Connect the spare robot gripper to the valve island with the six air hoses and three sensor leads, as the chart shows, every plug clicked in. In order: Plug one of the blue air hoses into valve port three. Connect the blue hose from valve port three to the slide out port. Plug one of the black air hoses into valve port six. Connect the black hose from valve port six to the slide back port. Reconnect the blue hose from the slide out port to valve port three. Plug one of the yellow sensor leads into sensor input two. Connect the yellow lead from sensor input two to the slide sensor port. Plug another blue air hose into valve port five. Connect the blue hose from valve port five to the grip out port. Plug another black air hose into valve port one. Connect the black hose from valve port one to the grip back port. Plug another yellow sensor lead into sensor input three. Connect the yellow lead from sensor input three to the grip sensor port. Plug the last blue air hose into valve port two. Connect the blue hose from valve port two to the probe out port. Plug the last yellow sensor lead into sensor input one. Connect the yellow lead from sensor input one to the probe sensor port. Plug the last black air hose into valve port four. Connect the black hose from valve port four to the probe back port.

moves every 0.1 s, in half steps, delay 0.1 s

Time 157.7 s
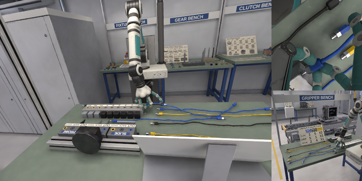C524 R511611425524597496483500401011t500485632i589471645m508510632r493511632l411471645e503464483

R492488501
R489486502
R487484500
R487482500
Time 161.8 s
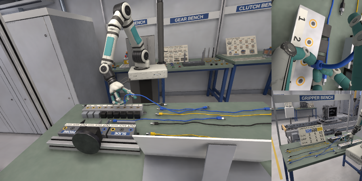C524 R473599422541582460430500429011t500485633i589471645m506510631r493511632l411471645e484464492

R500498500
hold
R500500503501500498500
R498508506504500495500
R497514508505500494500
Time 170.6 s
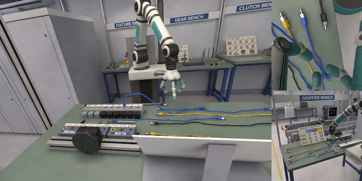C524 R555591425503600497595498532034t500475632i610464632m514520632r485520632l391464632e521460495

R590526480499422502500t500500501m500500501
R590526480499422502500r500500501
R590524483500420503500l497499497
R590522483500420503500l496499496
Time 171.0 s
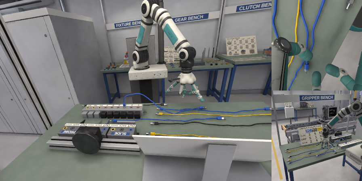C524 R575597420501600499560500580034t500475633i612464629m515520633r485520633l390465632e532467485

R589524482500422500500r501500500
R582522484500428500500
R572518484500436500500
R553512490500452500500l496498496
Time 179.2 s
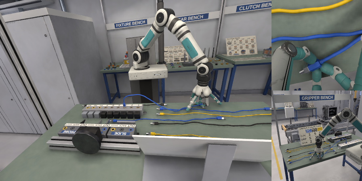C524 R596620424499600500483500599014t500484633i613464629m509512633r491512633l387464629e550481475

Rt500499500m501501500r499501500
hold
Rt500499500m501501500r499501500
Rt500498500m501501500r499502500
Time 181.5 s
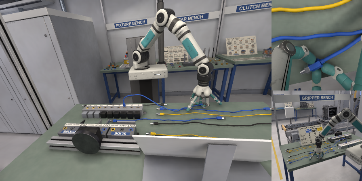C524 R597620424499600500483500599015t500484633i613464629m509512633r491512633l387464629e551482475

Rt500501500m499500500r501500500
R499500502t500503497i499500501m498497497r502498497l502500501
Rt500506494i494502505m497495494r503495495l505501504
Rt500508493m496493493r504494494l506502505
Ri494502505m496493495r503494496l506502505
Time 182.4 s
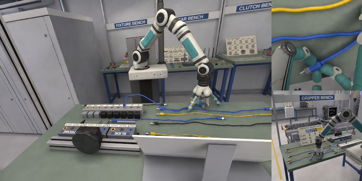C524 R597620424500600500483500599012t500485632i604466636m508511632r492511632l395466636e551482476

Rt500508495i494502504m496493495r503494496l506502504
R498494503t500510493i494502504m495491493r504492494l506502504
R496486502i493502504l506502504
R488472503500502503500i493502504l506502504
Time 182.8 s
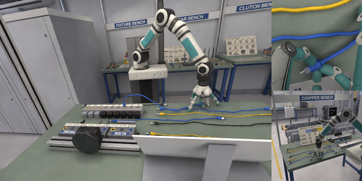C524 R597619424500600500483500599011t500486632i600468639m507511632r493511631l399467639e550481476

R476456505501504508500i493502504l507502504
R461440505502506514500i493502503l507502504
R445434506503508520500i494502503l506502503
R434430508503512525500
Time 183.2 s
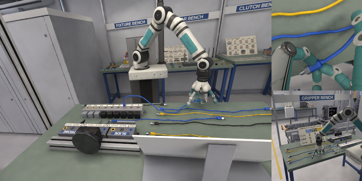C524 R591609425492600501486498599011t500486632i591470644m507511632r493511631l407470643e545475480

R427428507504514528500
R424428508503512530500
R426430509501512528500t500511492m496491493l501501501
R426430509500512530500
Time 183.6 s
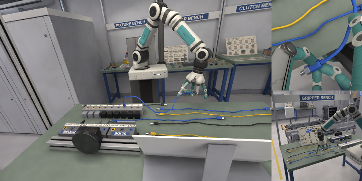C524 R575594427474596505496494600011t500486632i589471645m507511632r493511631l410471644e539469486

R427430507500512530500
R432438507497518528500
R441448505492528524500
R457466500483540520500
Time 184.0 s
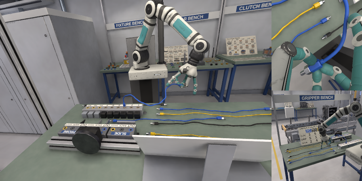C524 R560580428456590507510497599011t500486632i589471645m508511632r493511631l410471645e534466489

R471482498474550515500
R481494496469558511500m494492493r505492494
R485498494464562508500
R488502493462564507500
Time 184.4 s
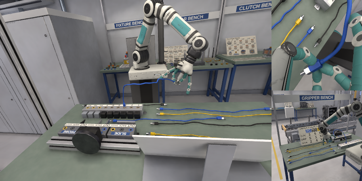C524 R554577427450586509546518587011t500486632i589471645m507511632r493511631l411471645e533465489

R489502494464566505500
R489502494464566505500
R489502494462564507500
R489502494462564507500
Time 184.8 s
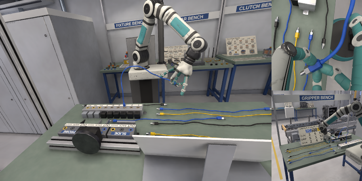C524 R552578425451587509579540547011t500486632i589471645m507511632r493511631l411471645e533466488

R489502494462566507500
R489502494462566504500
R489502494463564502500
R488502493465564496500
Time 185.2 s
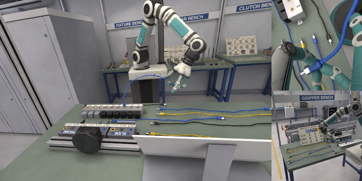C524 R550579424451587508587549493011t500486632i589471645m507511632r493511631l411471645e532466487

R486504495466562489500
R484506495467562480500
R485508494469562471500
R485508494474562468500
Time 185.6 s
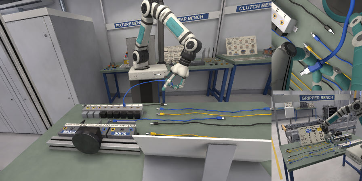C524 R548580422464593507575533443011t500486632i589471645m507511632r493511631l411471645e526463491

R485508494477564468500
R485510494483564467500
R483510492487564465500
R483510492489566464500
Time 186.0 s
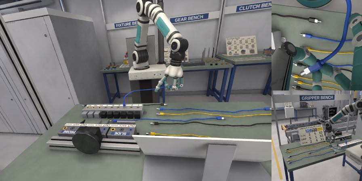C524 R545583420490599503544507410011t500486632i589471645m507511632r493511631l411471645e519460495

R482510494494566465500
R477512498500560467500
R467516500503550470500
R448526509502536477500
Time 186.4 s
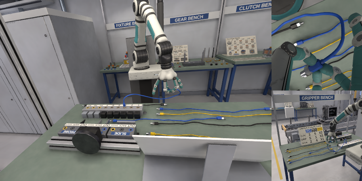C524 R541587418518598498494499400011t500486632i589471645m507511632r493511631l411471645e514459496

R429532514501522486500
R419540521500512493500
R413544525
R423548522
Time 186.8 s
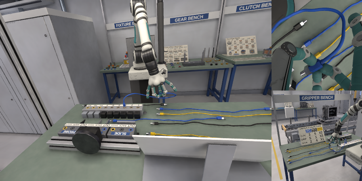C524 R527594421525597496483501401011t500486632i589471645m507511632r493511631l411471645e509460494

R441548515
R460548510
R474544508
R485534506
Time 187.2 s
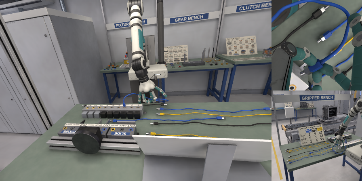C524 R516605424525597496483500401011t500486632i589471645m507511632r493511631l411471645e505463486

R492522504
R495510504
hold
hold
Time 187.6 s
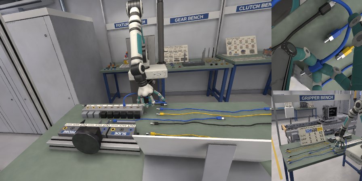C524 R514609425524597496483500401011t500486632i589471645m507511632r493511631l411471645e504464484

hold
hold
R496506499
R492512501
R482510504
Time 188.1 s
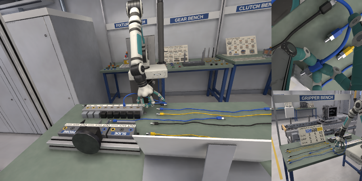C524 R514610424524597496483500401011t500486632i589471645m507511632r493511631l411471645e504465483

R478502506
R484496505
R491494506
R492492504
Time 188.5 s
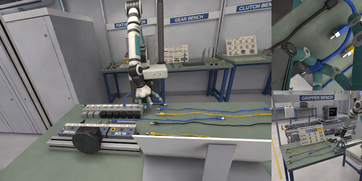C524 R511611425524597496483500401011t500486632i589471645m507511632r494511631l411471645e503465483

R492488504
R490484503
R489482504
R488484503499500502500
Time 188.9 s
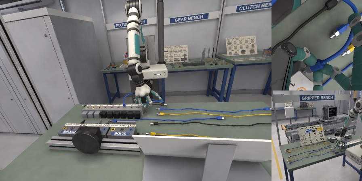C524 R510608425524597496483500401011t500486632i589471645m507511632r495512632l411471645e503463485

R488486503
R486488505
R485488504
R485488504
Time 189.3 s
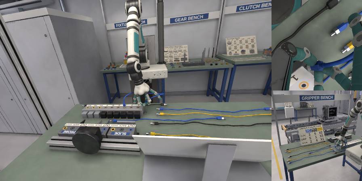C524 R508606426524597496483500401011t500487631i589471645m508511632r496513632l411471645e502462487

R485490504
hold
hold
hold
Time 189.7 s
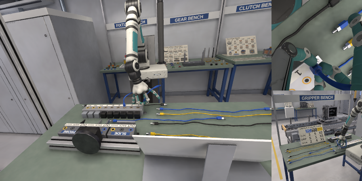C524 R506605426524597496483500401009t500487631i589471645m507508631r496513632l411471645e502462488

hold
hold
hold
hold
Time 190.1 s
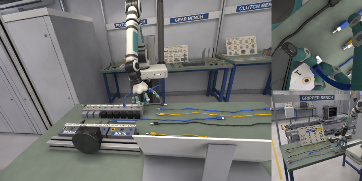C524 R506605426524597496483500401009t500487631i589471645m507508631r496513632l411471645e502462488

hold
hold
R503496502
R510490500
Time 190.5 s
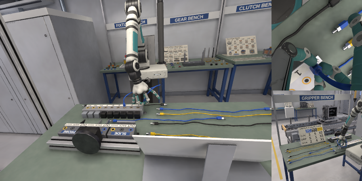C524 R507605426524597496483500401009t500487631i589471645m507508631r496513632l411471645e502462488

R522476497501500506500t500508494m495495495r502491494l501500500
R533464493502500514500t500507496m496496497r501492496
R547450491503498522500
R558442489505498526500
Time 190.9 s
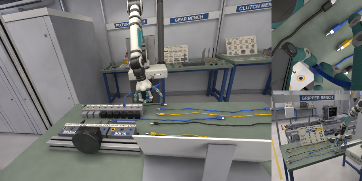C524 R514598424514599498484500401009t500487632i589471645m507509632r495512632l412472645e507460494

R567444488504492531500
R574450488506482535500t500508494m495495495r502492495
R584460488509472537500t500507495
R590470490511464538500t500508494
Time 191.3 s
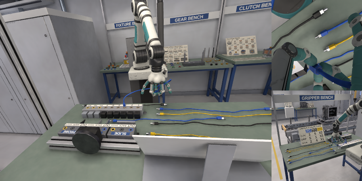C524 R529587422488599502496502400009t500487632i589471645m507509632r495512632l412471645e516460495

R583480493515458534500t500509493m495494494r503491494
R570482497518452526500t500507495m496495496r502492495
R549486502521446516500t500508495m496495495
R535488507521442508500t500509493m495494494r503491494
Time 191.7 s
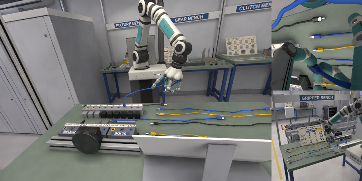C524 R544583420467594506530517406009t500487632i589471645m507508632r495512632l412471645e526463489

R523488510523438502500t500510492r504490493
R517488510526438499500m494493493
R514490511526438499500
R517490510527438501500
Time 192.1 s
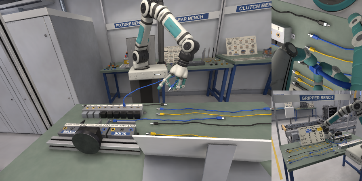C524 R549581422462592506572534439009t500487632i589471645m507508631r495512632l412471645e529464489

R517490510527438501500
R514490511527440501500
R514490511527440498500
R516492509528440496500
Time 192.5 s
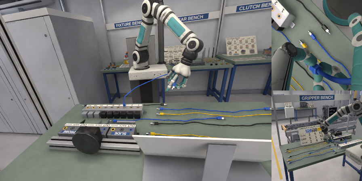C524 R552579424460591507589541478009t500487632i589471645m507508631r495512632l412471645e531464489

R516494509526438495500
R514496508526438495500
R514496508526438492500
R514498508526438492500
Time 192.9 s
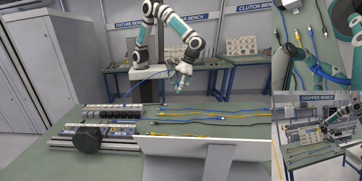C524 R556579425460591507589536528009t500487632i589471645m507508631r495512632l412471645e532464490

R513498510524438491500
R513498510524438491500
R514496508524438491500
R515498506524438491500
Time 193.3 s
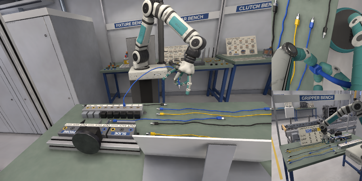C524 R559579427463593506567522571009t500487632i589471645m507508631r495512632l412471645e532464491

R515500506523440492500
R518504506520442490500
R526512505516452489500
R533522503511464486500
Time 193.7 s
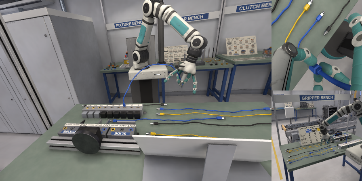C524 R564580427467594505532506594009t500487632i589471645m507508631r495512632l412471645e533464491

R544536498505476484500
R551544496502484481500
R555548497500488480500
R558550496497490480500
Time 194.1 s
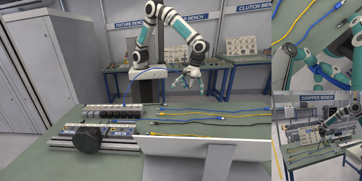C524 R576590426479598504518500598009t500487632i589471645m507508631r495512632l412471645e537467487

R558552496497492480500
R556550495497492480500
R555550494497492480500
R551550496497492480500
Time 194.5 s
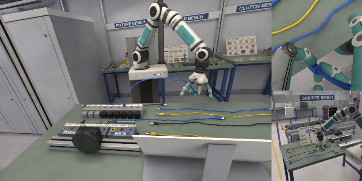C524 R589601425492600502512499599009t500487632i589471645m507508631r495512632l412471645e543472483

R540546497498494486500
R527542498497496490500
R516538499498498493500
R504532501
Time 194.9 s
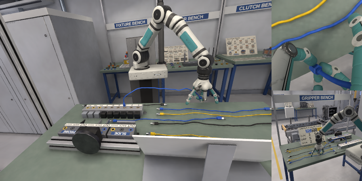C524 R596611424499600500508500600009t500487632i589471645m507508631r495512632l412471645e547477479

R499522502t500509493m495494494r503491494
R499512502t500507495m496496496r502492495
hold
R498500503
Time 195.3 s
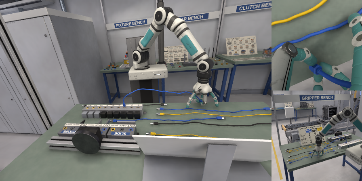C524 R596615424500600500508500600009t500487632i589471645m507508632r495512632l412471645e549479477

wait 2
Rr502493496
Rt500505497m497497497r501494497
R495500504m498498498r501495498
R491502506t500504498r500495498
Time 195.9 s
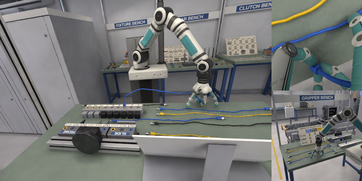C524 R596615424500600500508500600009t500487632i589471645m507509632r494512632l412471645e548479477

R489504504t500503498i501500500m498498498l499499500
R489506504i502499499r500496498l497499499
R489510504i504499498m498499498l496499498
R489512504i504499498l496499498
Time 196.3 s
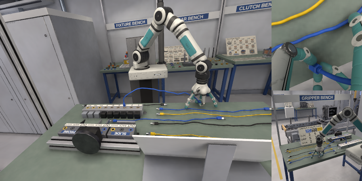C524 R594616424499600500508500600010t500486632i591470644m507509632r494512632l409470644e548479477

R489514504m498498498r501496498
R489516504i502500499m498498498
Rt500500499i505499497m500501499r499498499l494498497
Rt500494500i512497492m504506500r495504500l494498496
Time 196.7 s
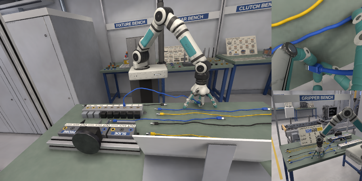C524 R593618425498600499508501600011t500486632i596468641m508510633r493512632l404469642e549479477

R495510504t500490501i515496490m506510500r493507501l485495489
Rt500491500m506509500r493508500l488496491
Ri510497492r496505500l490497492
Rt500498500i505499496m502502500l494498494
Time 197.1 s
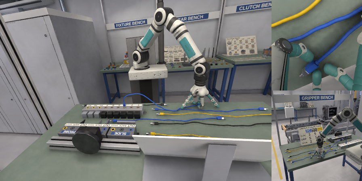C524 R592619425499600500508500600032t500476632i612464630m514519632r486519632l391465632e548480476

Ri501500498l496499497
Ri499500500
hold
hold
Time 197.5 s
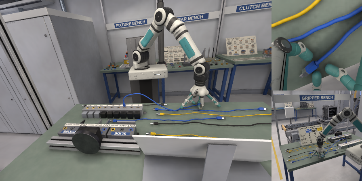C524 R592619425500600500508500600033t500475633i612463629m514520632r486520632l387463629e548480476

Ri500500501
hold
Ri500500501
R503498502500496500500
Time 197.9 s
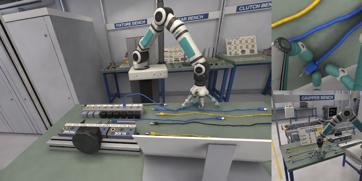C524 R592619425500600500508500600033t500475633i613463629m514520632r486520632l387464629e548480476

R510498500500488500500
R511498498500486500500i501500499
hold
R500500503
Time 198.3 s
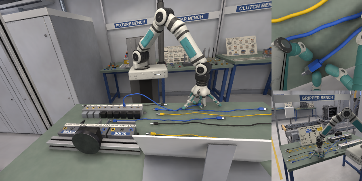C524 R594619425499600500501500600033t500475633i611464631m514520632r486520632l387464629e549480476

Ri503499497
R499498502t500504500i502499498m498497500r502497500
Rt500505500m497496500r503496500
Rt500505500
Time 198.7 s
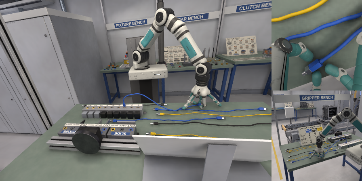C524 R594619425499600500501500600028t500479633i612463630m513518633r487518632l387464629e549481476

Rt500505500i501500499m497496500r503496500
Rt500505500m497496500r503496500
Rt500505500m497496500r503496500
Rt500505500m497496500r503496500
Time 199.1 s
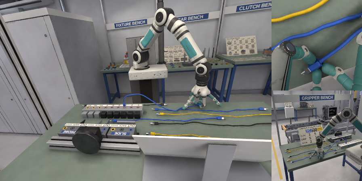C524 R594619425500600500501500600017t500484633i611464631m510513633r490514633l387464629e549481476

Rt500500499m497496500r499500500
Rt500502498m499499498r501498498l501500501
Rt500506495i499500501m498497496r503496496l505501504
Rt500509494i496501504m497495495r505494495l506502505
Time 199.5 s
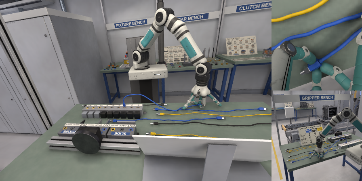C524 R594619425499600500501500600014t500486632i610464632m508512632r491513632l390464631e549481476

Ri493502506l506502505
Ri493502506m496494496r503494496l506502505
Rt500508495i493502505l506502505
Ri493502506l506502504
